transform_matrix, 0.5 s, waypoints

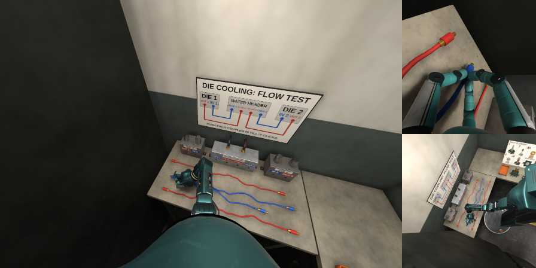R 469 200 48, 23 78 -58, 91 3 41, 5, tips 0 -13 151, 6 3 148, -12 7 151. Base. Camera 110 8 851, 68 7 -73, 10 -99 0
matrix: -0.336 0.913 0.233 0.469 0.627 0.032 0.778 0.200 0.703 0.408 -0.583 0.048; gripper: 0.005; thumb: 0.000 -0.013 0.151; index: 0.006 0.003 0.148; middle: -0.012 0.007 0.151
base: 0.000 0.000 0.000

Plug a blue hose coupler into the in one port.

matrix: 0.010 0.758 0.653 0.508 0.669 -0.490 0.559 0.169 0.743 0.431 -0.512 0.049; gripper: 0.000; thumb: 0.000 -0.005 0.147; index: 0.001 0.000 0.145; middle: 0.000 0.001 0.144
